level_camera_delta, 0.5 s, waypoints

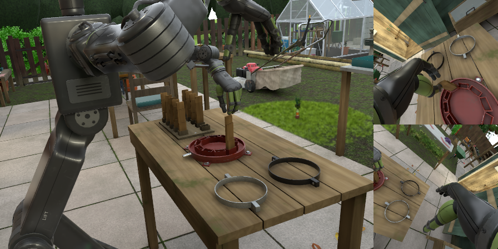R 140 100 786, 0 100 0, 92 0 39, 96, tips 15 -12 123, 21 106 124, 4 106 125, -13 107 122, -28 104 102. L 123 343 1130, 1 100 -3, -60 3 80, 17, tips 15 -31 125, 24 -63 125, 7 -63 125, -10 -40 65, -21 -39 59. Base. Camera 1286, -2 32 95, 100 8 0

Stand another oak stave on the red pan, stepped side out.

R500500500500500500500 L439475580500510499501t500500500i500500500m500500500r500500501l500500501 B500500500
